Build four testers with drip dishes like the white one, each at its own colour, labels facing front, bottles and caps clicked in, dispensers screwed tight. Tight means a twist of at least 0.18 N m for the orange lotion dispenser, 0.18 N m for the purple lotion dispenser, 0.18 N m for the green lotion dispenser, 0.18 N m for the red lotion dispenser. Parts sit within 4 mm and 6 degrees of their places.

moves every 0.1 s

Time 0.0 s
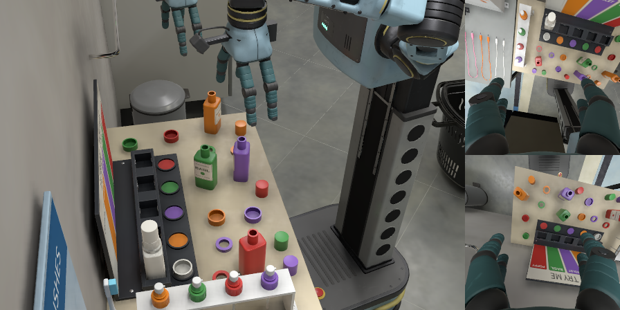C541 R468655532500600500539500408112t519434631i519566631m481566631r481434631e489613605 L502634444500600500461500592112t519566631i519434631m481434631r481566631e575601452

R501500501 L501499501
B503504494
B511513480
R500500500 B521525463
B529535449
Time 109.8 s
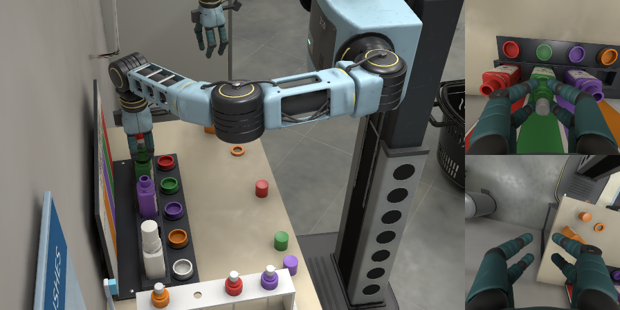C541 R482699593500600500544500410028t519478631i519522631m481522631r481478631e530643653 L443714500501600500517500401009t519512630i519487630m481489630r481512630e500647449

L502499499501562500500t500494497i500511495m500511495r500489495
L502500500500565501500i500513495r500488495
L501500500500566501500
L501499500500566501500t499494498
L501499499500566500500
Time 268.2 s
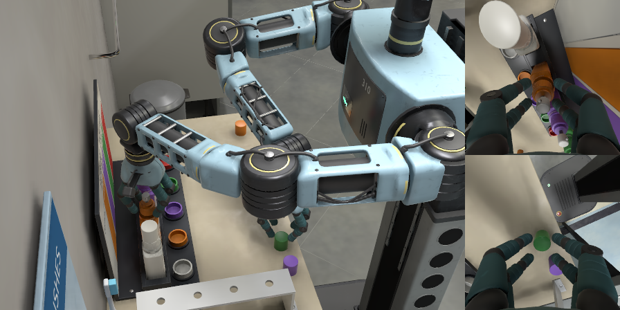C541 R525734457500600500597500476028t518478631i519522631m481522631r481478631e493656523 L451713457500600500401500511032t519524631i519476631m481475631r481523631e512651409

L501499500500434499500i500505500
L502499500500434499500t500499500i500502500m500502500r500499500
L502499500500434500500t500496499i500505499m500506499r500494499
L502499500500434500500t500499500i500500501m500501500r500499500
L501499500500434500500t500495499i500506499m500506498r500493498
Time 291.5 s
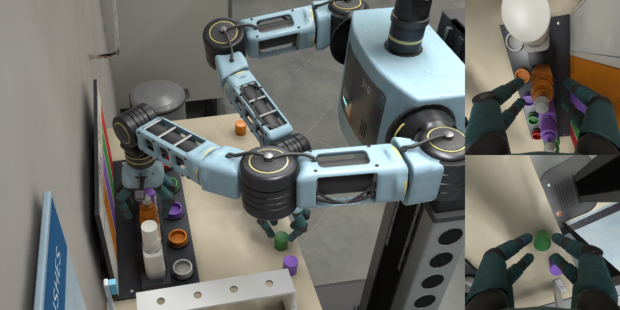C541 R525734457500600500597500476028t518478631i519522631m481522631r481478631e493656523 L451716456500600500400500495058t519538631i519464631m481464631r481539631e512652409

L502501500500495500500t500496500m500501500
L502502500500494500500
L502503500500493500500
L501503500500492500500
L501502500500493500500
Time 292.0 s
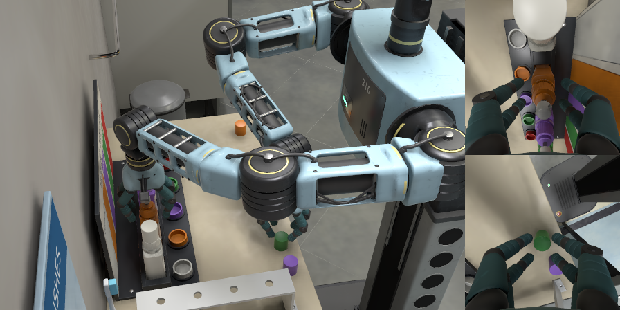C541 R525734457500600500597500476028t518478631i519522631m481522631r481478631e493656523 L451717456500600500401500484055t519536631i519464631m481464631r481535631e512653410

L501502500500495500500
L502507500
L502513500
L501516500t500491499i500514498m500514498r500486498
L501514500t500495500i500505500m500505500r500495500
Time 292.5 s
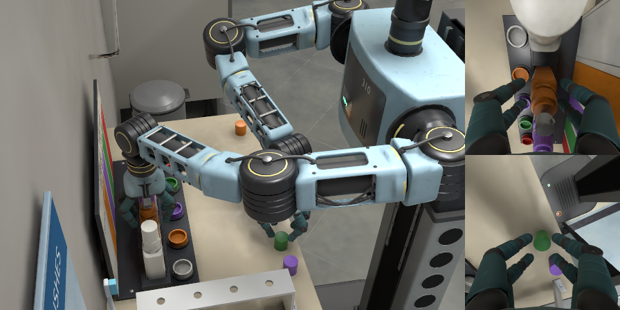C541 R525734457500600500597500476028t518478631i519522631m481522631r481478631e493656523 L451722456500600500402500481045t519531631i519470631m481470630r481530630e512655411

L501509500t500488500i500512500m500512500r500488500
L501504500t500493500i500505500m500505500r500495500
Lt500488497i500518495m500518495r500482495
Lt500478491i500534484m500533485r500466485
L502500500t500469485i500546472m500545473r500455473
hold
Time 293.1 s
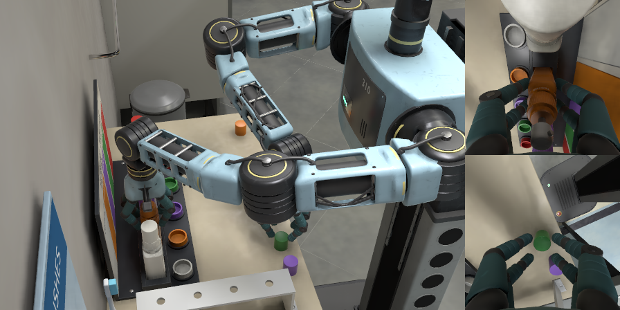C541 R525734457500600500597500476028t518478631i519522631m481522631r481478631e493656523 L451724456500600500402500481032t519524630i519476630m481477630r481523630e512656411

hold
L502500500t499472487
L502501500500502500500
L502503500500503500500
L502506500
L501508500
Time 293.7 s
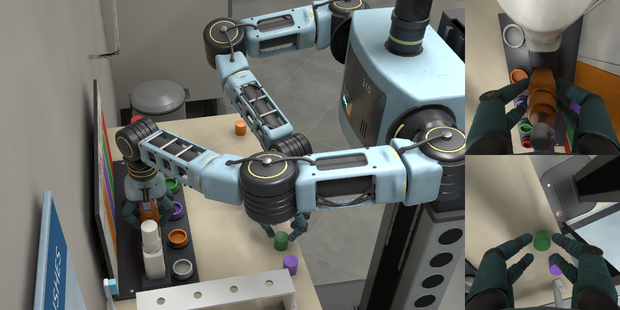C541 R525734457500600500597500476028t518478631i519522631m481522631r481478631e493656523 L451724456500600500401500484032t519524630i519476630m481477630r481523630e512656411

L501510500
L501512500
L502514500
L502516500
L502518500
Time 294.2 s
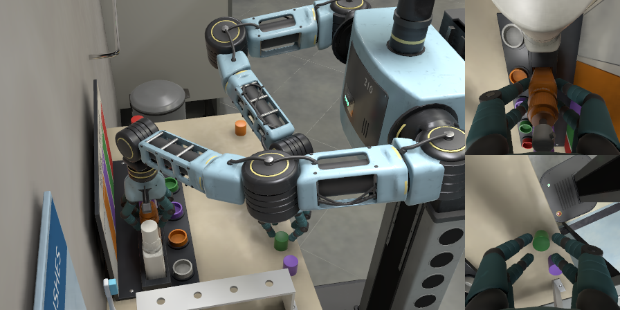C541 R525734457500600500597500476028t518478631i519522631m481522631r481478631e493656523 L451724456499600500401500484032t519524630i519477630m481478630r481524630e512657412

L502521500
L499501500500500500500i500543474m500542474
L498501500
hold
hold
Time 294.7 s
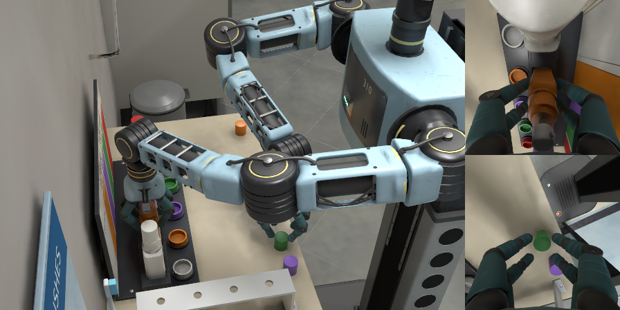C541 R525734457500600500597500476028t518478631i519522631m481522631r481478631e493656523 L451724456500600500401500484032t519524629i519476630m481477630r481524630e512657412

hold
hold
R500509500 L499503500t500484495i500525491m500524491r500475491
R501517500t500504500i500497500m500497500r500504500 Lt500501500i500501500m500501500r500501500
R501521500t500503499i500496499m500495498r500506498 Lt500502500i500498500m500498500r500502500
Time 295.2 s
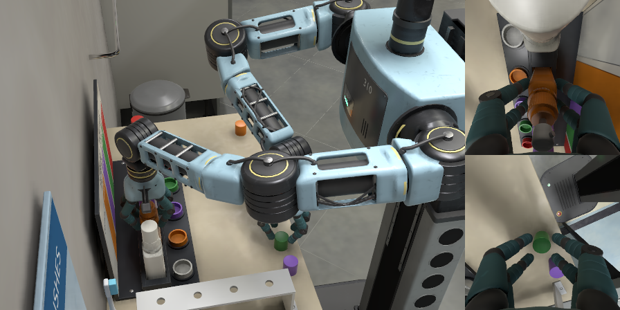C541 R525736457500600500597500476028t518478631i519522631m481522631r481478631e494657522 L451724456500600500401500484033t519524630i519476630m481477630r481524630e512657412

R501520500t500504500i500496500m500496500r500505500 Lt500504500i500497500m500497500r500504500
R501514500t500509500i500491500m500491500r500505500 L500502500i500498500m500498500
R501507500i500492501m500497501 L501498501
Rt500504500i500496500m500496500r500504500 L501491501
Rt500499500i500497500m500501500r500505500 L501483501r500501500
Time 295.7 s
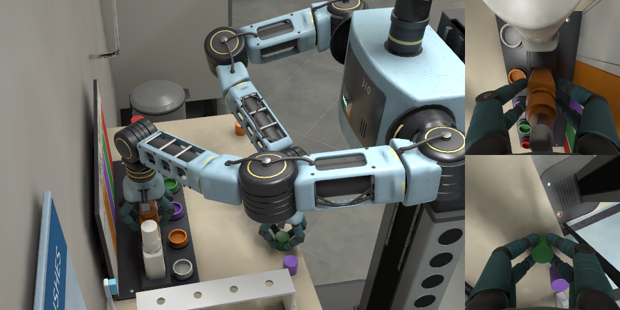C541 R525742457500600500597500476009t518487631i519513631m481515631r481485631e494660521 L451724457500600500401500484041t519529630i519471630m481472630r481528630e512656411

Rt500501499i500498499m500497499r500502499 L501470500
Rt500505498i500493497m500492497r500506497 L502459499i500501499
Rt500507498i500491497m500490497r500508497 L505453497i500500499m500499500r500501500
Rr500508497 L509451492t500501502i500500501m500499501r500500501
Rm500492497 L520455480t500498501i500505501m500505500r500495500
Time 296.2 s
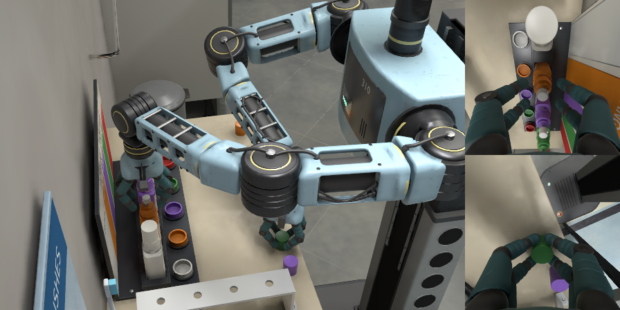C541 R525742457500600500597500476004t519489630i519510630m481513631r481487631e494660521 L452707455499600500401499483041t519529630i519471630m481472630r481529630e512648407

R501500500 L531461467t500501501i500499501m500499501r500501501
L542470455t500496500i500505500m500505500r500495500
L549477447t499500500i500498500m500498500r500501500
L553484443r500501500
L554489442t500501500
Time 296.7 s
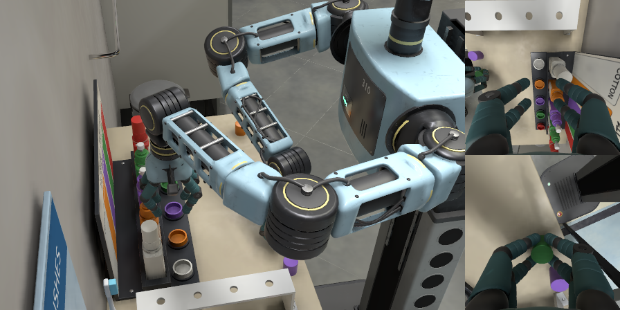C541 R525742457500600500597500476004t519490630i519510630m481513630r481487630e494660521 L469693436498600501401498484039t518528631i519473631m481473631r481527631e522641379

L555495442
L554499443
L553502444499500498500
L550505447
L541508457
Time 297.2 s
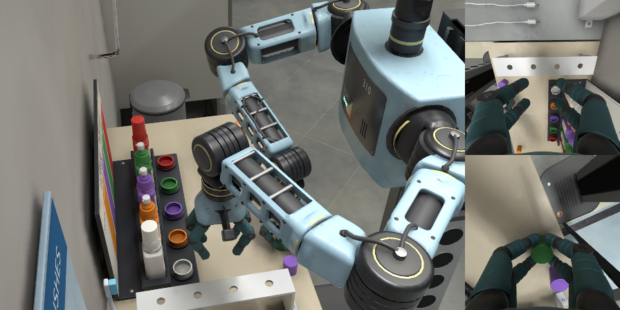C541 R525742457500600500597500476004t519490630i519510630m481513630r481487630e494660521 L492692409498600500401498483040t519528631i519472631m481472631r481528631e547643355

L531510469
L518512483
L509514493
L503512499
L501508501
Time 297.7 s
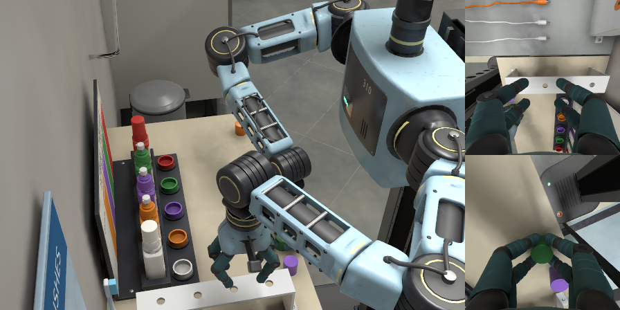C541 R525743457500600500597500476004t519490630i519510630m481513630r481487630e494660522 L501697401499600500401499483040t519528631i519472631m481472631r481528631e558646350

hold
L501501501
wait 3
L501499501
hold
L501499502
R501500500 L500499502
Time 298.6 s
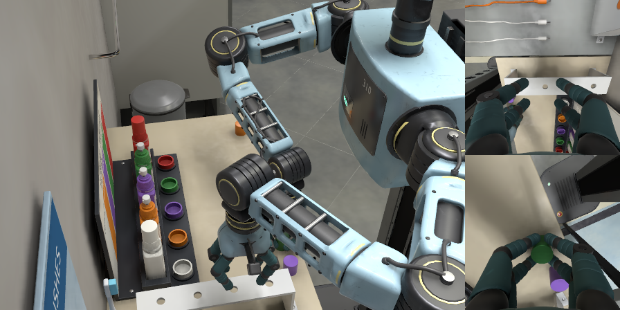C541 R525742457500600500597500476004t519490630i519510630m481513630r481487630e494660521 L501699401500600500401500483040t519528631i519472631m481472631r481528631e558646350

hold
hold
hold
R501494501
R500487502
R497479503
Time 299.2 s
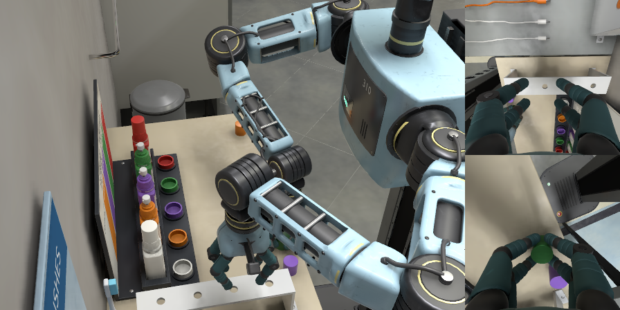C541 R525741457500600500597500476004t519490630i519510630m481513630r481487631e494659522 L500699401500600500401500483040t519528631i519472631m481472631r481528631e558646351

R492473506
R479468512500501500500
R466466519i500492496m500491496r500509496
R453464526500502500500t500505498i500491496m500490496r500510496
R445463530t500506497i500490495m500489495r500511495e501474546 Le499501500
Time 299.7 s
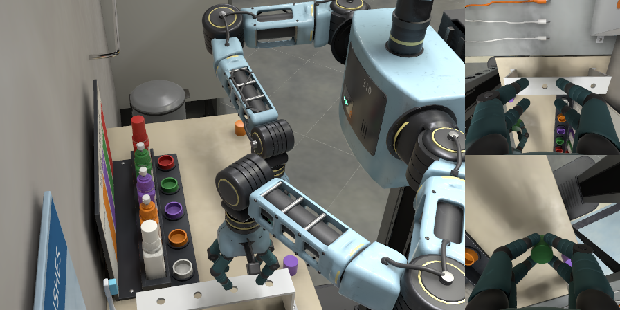C541 R516728461500600500597500475004t519490630i519509630m481513630r481487630e492651534 L500699401500600500401500483040t519528631i519472631m481472631r481528631e558646351

R440463532500502500500e504476546 Le500497501
R439463532e507479541
R439464532501502500500i500491496m500489496e508484535
R439464533501502501500e509485530
R439466533501502501500
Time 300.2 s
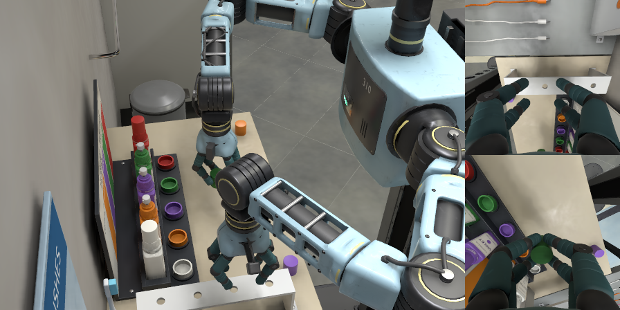C541 R486710477500600499596499472002t519491629i519509629m481512630r481487630e496642552 L500699401500600500401499483040t519528631i519472631m481472631r481528631e558645351

R439468533500502501500
R439472532500502500500
R439476532501502500500
R441482532501502501500
R444488530501502501500e498496493
